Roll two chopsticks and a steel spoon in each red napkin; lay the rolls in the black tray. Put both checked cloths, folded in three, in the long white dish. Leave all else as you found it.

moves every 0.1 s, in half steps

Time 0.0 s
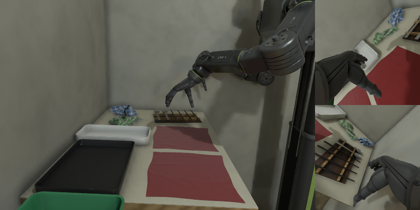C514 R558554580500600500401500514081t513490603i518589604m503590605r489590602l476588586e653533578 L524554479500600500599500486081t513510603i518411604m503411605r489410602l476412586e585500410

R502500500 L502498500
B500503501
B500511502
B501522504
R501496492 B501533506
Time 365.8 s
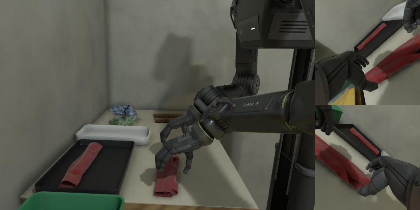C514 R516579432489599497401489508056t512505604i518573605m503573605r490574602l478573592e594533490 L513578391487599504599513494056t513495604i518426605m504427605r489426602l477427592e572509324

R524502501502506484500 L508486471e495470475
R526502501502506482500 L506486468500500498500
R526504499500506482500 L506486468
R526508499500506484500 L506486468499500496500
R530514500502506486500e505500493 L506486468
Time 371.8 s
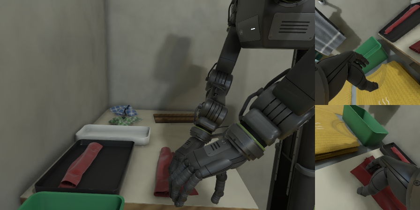C514 R524588392510599488408505462056t512505604i518573605m503573605r490574602l478573592e562531479 L519562338488599503599512504056t513495604i518426605m504427605r489426602l477427592e571458304

R502498454494484497500e459482471 L505490478500496502500
R508498453496490500500e462480467 L504490480500496502500
R513498457e470482466 L504492484500496502500
R516498472e481488473 L503494488
R512498481 L505494491
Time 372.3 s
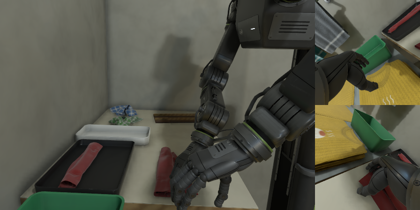C514 R525588382512598487412505454056t512505604i518573605m503573605r490574602l478573592e555527473 L519560333486599502599513507056t513495604i518426605m504427605r489426602l477427592e571455304

hold
hold
hold
hold
R502492502500502502500t500501500i500499500m500499500r500499500l499501500 L501500510t500502500i500498500m500497500r500497500l500498500
R503484504500506502500 L500500518
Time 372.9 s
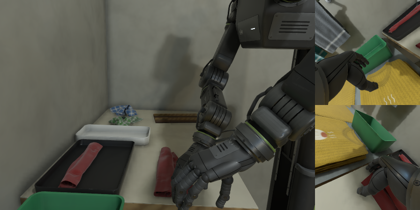C514 R526587381512598487411505454055t512505604i518573605m503573605r490574602l478573592e555527472 L519560333486599502599514507057t513495604i518426605m504426605r489426602l477426592e571455304

R503474508501508506500 L500502530i500498500l500498500
R503468512501512506500l500501500 L499504540500502500500l500498499
R500466518503516508500 L500508550500504498500
R499468526503518510500 L499510560500506498500
R495474540503520510500 L496512566500506498500
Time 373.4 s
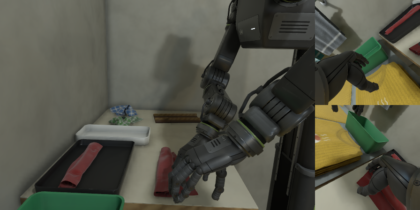C514 R526581384506599487407501462054t512506604i518572605m503573605r490573602l477574592e557528474 L519561341487599503599513505060t513497604i518424605m504424605r489423602l478425592e571460304

R491480553503522510500 L493514570500506498500
R486484561503522508500 L493516572500506498500
R484488565505520507500e503504539 L493516574500506496500
R482492566505518505500e499502540 L491516573500506496500
R482494566505516505500e499502542 L489518571500506496500
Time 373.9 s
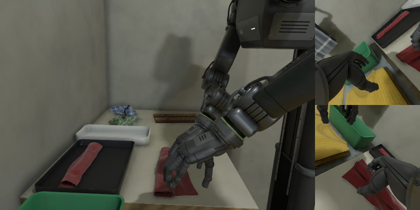C514 R523578395499599489403496475054t512506604i518572605m503573605r490573602l477574592e559530482 L517565354489599503599511501060t513497604i518424605m504424605r489423602l478425592e573474305

R482496566504516502500e501502542 L487520569500504496500
R482496566504514502500 L486522569500504496500
R482498566504516502500 L484522569499504496500
R480498566504516500500 L483522570500506496500
R480502566504516500500 L482524568500504496500
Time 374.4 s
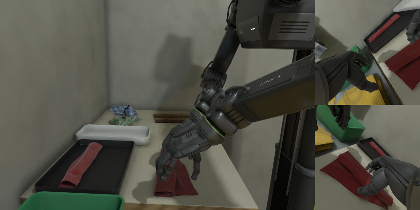C514 R518577410496600492401495488054t512506604i518572605m503573605r490573602l477574592e560530491 L513570370493600503600507497060t513497604i518424605m504424605r489423602l478425592e572490311

R480504566504514499500 L484526567501504494500
R480510566504514497500 L484528567499502494500
R480512564502514496500e520502531 L486530565499502494500e477560543
R478514562503514494500e521502527 L488532563499502494500
R479516560503514494500e515498526 L489532559501500494500
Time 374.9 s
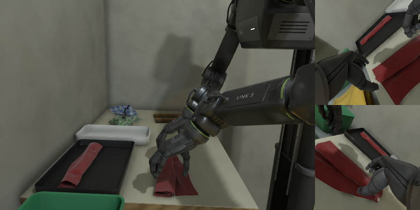C514 R513579424498600495400498498054t512506604i518572605m503573605r490573602l477574592e562530499 L510577384498600503600503495060t513497604i518424605m504424605r489423602l478425592e568504320

R482516552503512494500 L490530551501500494500
R484514544502510496500 L493528543501500494500
R490512535502506496500 L494522534
R493508525 L497516524
R496504516500502498500 L500508514
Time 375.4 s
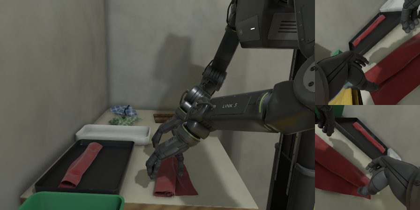C514 R510583433501600496400501505054t512506604i518572605m503573605r490573602l477574592e563529503 L508582392501600503600499495060t513497604i518424605m504424605r489423602l478425592e565511327

hold
R502500502 L501500504
hold
hold
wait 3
L502500498
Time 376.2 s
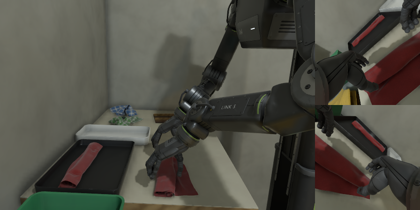C514 R509583433502600496400502505054t512506604i518572605m503573605r490573602l477574592e563529503 L508583393501600504600499495060t513497604i518424605m504424605r489423602l478425592e565512328

hold
hold
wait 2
R502502500 L504500500498500498500
R502506500 L504504502
R502510500500500498500 L504508502
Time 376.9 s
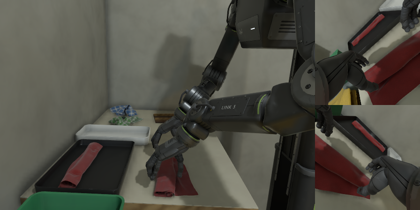C514 R509583433502600496400502505054t512506604i518572605m503573605r490573602l477574592e563529503 L508583393502600503600498495060t513497604i518424605m504424605r489423602l478425592e565512328

R502512502 L504512502500500498500
R502512502 L504514500
R502514502 L504514500500502498500
R502514500500500498500 L504514502500502498500
R502514500 L504512502
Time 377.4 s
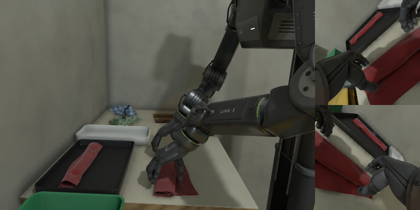C514 R510586433503600497400503505054t512506604i518572605m503573605r490573602l477574592e563529502 L509586393503600503600497495060t513497604i518424605m504424605r489423602l478425592e565513329

R502514502 L504512502500500498500
R502512502 L504512502500500496500
R502510502 L502510502
hold
L502500500
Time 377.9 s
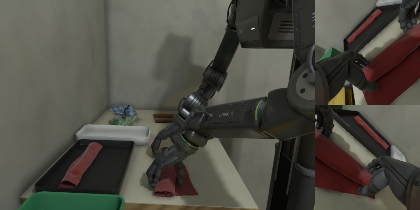C514 R509589433504600497400504505054t512506604i518572605m503573605r490573602l477574592e563529502 L509589393506600503600495495060t513497604i518424605m504424605r489423602l478425592e564514330

hold
hold
hold
Rt500501500r500498500l500498500 Lt500499500r500503500l499499500
Rt501506500i500497500m500498500l500498500 Lt500494500i500502500m500502500r500506500l499502500
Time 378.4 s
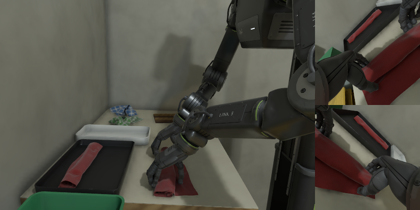C514 R510589433504600497400504505054t512506604i518572605m503573605r490572602l477573592e563529502 L509589393505600503600495495060t513497604i518424605m504424605r489425602l477425592e564513330

Rt500504500m500497500r500497500 Lt500496500i500503500m500503500r500503500l499501500
Rt500503500i500498500m500499500r500495500l499497499 Lt500497500i500504500m500505500r500502500
Rt500508500i500496500m500497500r500494500l499497499 Lt500495500i500502500m500502500r500503500l500502500
Rt501513499i500493500m500496500r500495500l499496499 Lt500499500i500500499r500501500l500502500
Rt501514498i500492499m500495499r500496500l500498499 Li500500499m500501500r500503500l500503500
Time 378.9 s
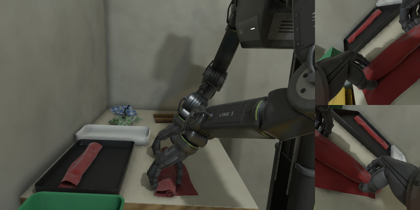C514 R509589433504600497400504505036t513518604i518565605m503568605r490565602l477566592e563529502 L509589393505600503600495495051t513491604i518428605m504428605r489429602l477429592e564513330

Rt501511498i500493499m500494499r500495500l500496500 Lt500496500i500503500m500502500r500505500l500504500
Rt500505499i500495499m500494499r500494500l500495500 Lt500499500i500504500m500503500r500502500l500500499
Rt499500500m500496500r500494500l500495500 Lt500496500i500503501m500501500r500503500l500502500
Rt499498501 Lt500491499i500505500m500502500r500503500l500502500
Rt499496501i500501501m500500501r499500500l500500499 Lt500486499i500507500m500504500l500503500
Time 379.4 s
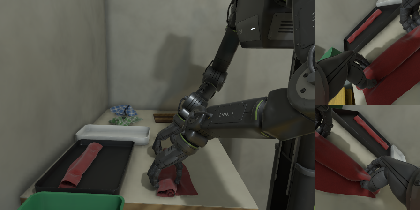C514 R509589433504600497400504505025t513523603i518560604m503562604r490558602l477560592e563529502 L509589393505600503600495495041t513485604i518433605m504430605r490434602l477432592e564513330

Rt500494501m500499501r500503500l500502500 Lt500487498i500508499r500503500l500503500
Rt500495501 Lt501489498i500507499m500506499r500504500l500504500
Rt500499501i500497500m500497500r500499500l500499500 Lt501492498i500507499m500506499r500506500l500505500
Rt500503500i500498500m500499500r500495500l500495500 Lt500494499l500505500
Rt501510498i500495499m500498499 Li500504500m500504500r500505500l500505500
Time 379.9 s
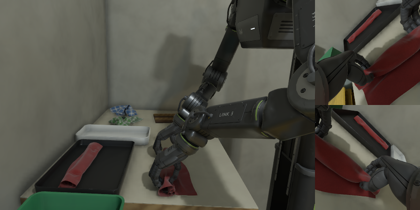C514 R509589433504600497400504505026t513521604i518559605m503560605r489558602l477559592e563529502 L509589393505600503600495495018t514471602i518443604m504438604r490441602l477439592e564513330

Rt501515496i499493498m500497499r500496500l500496500 Lt500500501r500504500l500504500
Lt500498500i500503500m500503500r500504500l500504500
Rt500508498m500497500r500498500l500498500 Lt500499500m500503500
Ri500497500 Lt500496499i500504500m500503500r500502500l500503500
Ri500496500m500498500r500498500l500498500 Lt500495499i500504500m500503500r500502500
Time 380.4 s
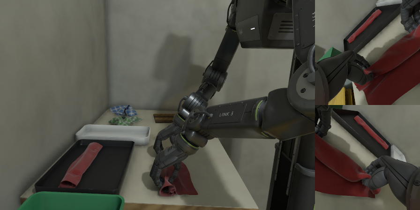C514 R510589433504600497400504505012t513531602i517555604m503556605r489554602l476556592e563529502 L509589393505600503600495495014t514470602i518445605m504442604r490445602l477443592e564513330

Rt500505499r500498500 Lt500494499i500505499m500503500r500502500l500502500
Ri500494499m500498500r500498500l500498500 Lm500503500r500503500l500502500
Rt500506499m500498500r500498500 Lt500493498i500507498r500503500l500503500
Rm500497499r500498500l500498500 Lm500503500r500503500
Rt501507498i500493498r500498500l500498500
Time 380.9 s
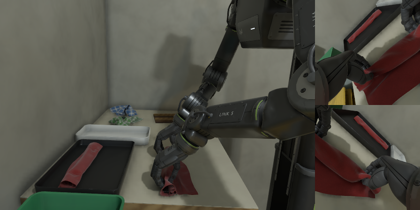C514 R510589433504600497400504505011t513531603i517554605m503555605r489551602l476553592e563529502 L509589393505600503600495494011t514469603i518446605m504445605r490448603l477447592e564513330

Rt501508497m500497499
Lt500492497i499507498l499501500
Rr500499500 Lr500503499
Lm500502499
hold
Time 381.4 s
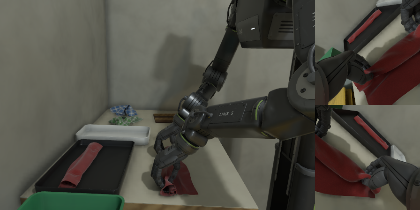C514 R509589433504600497400504505010t513532603i518554605m503555605r489550602l476552592e563529502 L509589393505600503600495494009t513469603i517448604m504446605r489449602l476448592e564513330

hold
Rt500506498 Lt500496499i500502500m500501500
Rl501499500 Lt500495499
Lt500494498i500503499m500502499
Rm500498500 Lt500493498i500504499r500501500l500501500
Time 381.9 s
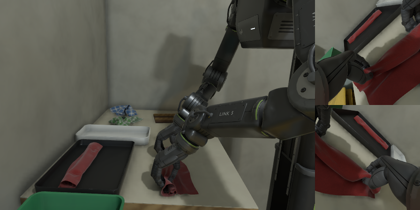C514 R510589433504600497400504505006t514534602i518553605m503553604r489550602l477551592e563529502 L509588393505600503600495494008t513468603i517449604m504446605r489450602l476448592e564513330

Lm500503499
hold
Rt500506499i500494499r500499500 Lt501492497
R502494500 L502500500i500504499r500501500
R502488500t500506498l500499500 L502494500
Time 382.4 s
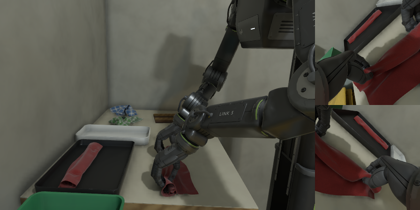C514 R510589433504600497400504505006t513534603i518552605m503552605r489549602l477551592e563529502 L509588393505600503600495494008t514468603i517449604m504446605r489450602l477449592e564513330

R502480500t500507497i500493498m500497499r500498500l500498500 L502484502
R502472502 L502474502r500501500
R500464502 L502462502500500502500t500497499l500501500
R500456502e489494511 L502454502t500497499i500503499m500501500r500501500
R500452502500500504500i499493498 L502450502499500506500
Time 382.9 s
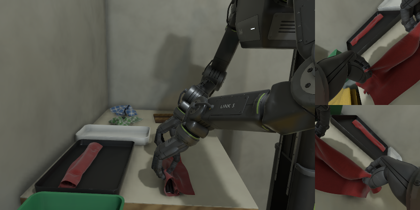C514 R509582433503600497400504505005t513534602i518552605m503551604r489547602l477549592e563529503 L509582393505600503600496495000t514463601i518451604m504449604r489452602l477450592e564511328

R500450500499500508500 L500448500499500508500
R498452500501500512500 L498450500501500512500e500484484
R498452500500500514500e519506496 L496452500500500516500e502486484
R496456500502502518500e529510493 L496458501502498518500t500496499e505490489
R496462501500502518500e531510492 L496462501502498520500m500501500r500501500l500501500
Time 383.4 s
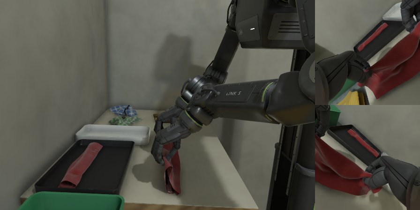C514 R508572433494600497400494506005t513534602i517551605m503551604r489547602l477549592e564529504 L507572393494600504600506495000t514463601i518451604m504449604r489452602l477450592e565508325

R496468501502502520500e527508493 L496468501502500520500
R496470501500500520500e523506495 L498470502502500520500i500504499
R496474500502500520500e523506495 L496474501500500520500t500496499m500501500r500501500
R496476500502500520500e523506495 L496476501500498520500l500501500
R496480500502500520500e525506493 L496480501500498520500i499505499m500501500
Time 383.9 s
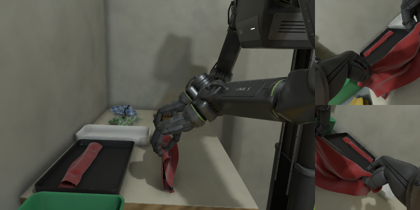C514 R506566433480598498402480506005t513534602i517551605m503551604r489547602l477549592e570531503 L506566393480598504598521496000t514462602i518451604m504450604r489453602l477451592e567508323

R496482501500500520500e525506495 L496484500502500520500m500502500r500501500
R498484502500500518500e525506495 L496486500502500518500t500495498l500501500
R498486502500502516500e523506493 L498488502502500516500i500506498r500501500
R498490502501502512500e521506491 L498490502501500512500t500494498m500502499r500501500l500501500
R498492502501502510500e521504491 L500492502499500510500
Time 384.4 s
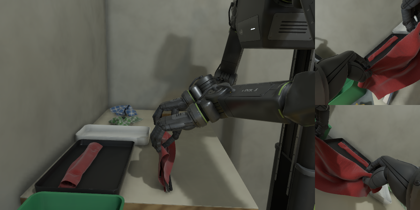C514 R505563433468595498405469507005t512534602i517551605m503551604r489547602l477549592e575532501 L504563393468595505595532496000t514462602i518451605m504452604r489454602l477453592e570508323

Re517504492 L500494500
R502498500500500504500 L502496500500498504500l500501500
Lr500501500
hold
hold
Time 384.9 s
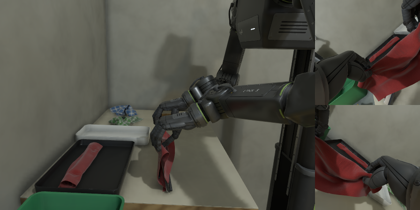C514 R504563433466594498406466507005t512534602i517551605m503551604r489547602l477549592e577532500 L504563393466594504594534497000t514462602i518451605m504452604r489455602l477454592e570508323

hold
L502500502
R502500502500500498500e506500497 L502500502500502498500
R501500504500500496500e511502493 L501500504500502496500
R501502504499500494500e515502490 L501502504501500494500
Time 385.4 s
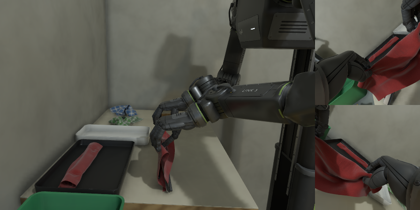C514 R504563433468595498406468507005t512534602i517551605m503551604r489547602l477549592e578533500 L504563393467594505594533496000t514462602i518451605m504452604r489456602l477454592e570508323

R501504504499498492500e515504490 L501504504499500492500
R501506506499498490500 L501506506499500490500
R501508508499498488500e511504489 L501508508499502488500
R501508508500500486500e512502487 L501508510500502486500
R501510508500500486500e512502487 L501510510500502486500
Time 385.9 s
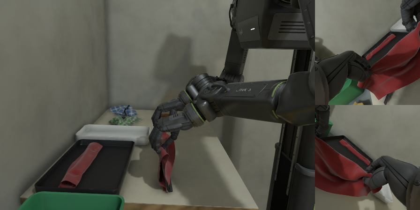C514 R504565434475597498403475506005t512534602i517551605m503551604r489547602l477549592e580533498 L504565394474597505597526495000t514462602i518451605m504452604r489456602l477454592e568509324

R501510508500500486500e505500493 L499510508500500486500
R501510510499500488500 L501510508500500486500
R501510508499500488500 L501510508499500488500
R499510510499500488500 L501510508499500488500
R499510510499500488500 L499510508499500488500
